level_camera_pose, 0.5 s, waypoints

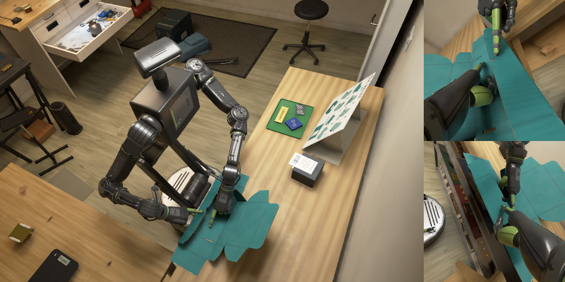R -273 1253 516, -7 100 -1, 99 7 14, 0, tips 28 83 88, 28 144 97, 5 40 64, -10 38 59, -21 38 54. L -92 1296 573, -1 100 2, 39 -2 92, 1, tips 31 -78 83, 27 -147 92, 8 -41 63, -10 -38 58, -22 -38 54. Base. Camera 2138, -8 79 60, 99 11 0
R432813379493600499599507514000t500500500i500500500m500500500r500500500l500500500 L477824393499600502539498592001t500500500i500500500m500500500r500500500l500500500 B500500500

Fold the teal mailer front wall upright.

R431814378491600500599509512000i488506491r500499500l501499501 L477829395502600509541491591000t500488501i499510512m496500500 B501500499
